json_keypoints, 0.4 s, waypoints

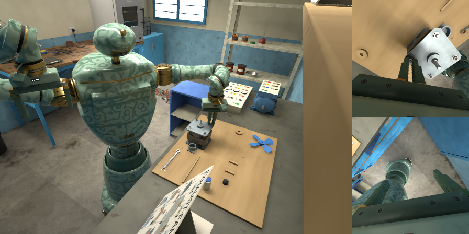R 318 -277 316, 0 0 -100, 0 -100 0, 110. L 415 338 120, 0 0 -100, -52 -86 0, 9. Base. Camera 946 -193 633, -71 44 -56, 51 86 3
{"right": {"points": [318.0, -277.3, 435.8, 317.8, -212.3, 315.8, 317.8, -342.3, 315.8]}, "left": {"points": [415.8, 337.4, 240.1, 407.7, 325.1, 120.2, 422.9, 350.2, 120.1]}, "base": [0.0, 0.0, 0.000]}

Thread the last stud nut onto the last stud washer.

{"right": {"points": [318.1, -277.6, 435.7, 318.0, -212.5, 315.7, 318.0, -342.5, 315.7]}, "left": {"points": [418.7, 338.4, 239.6, 405.3, 338.0, 119.6, 432.3, 340.0, 119.7]}}
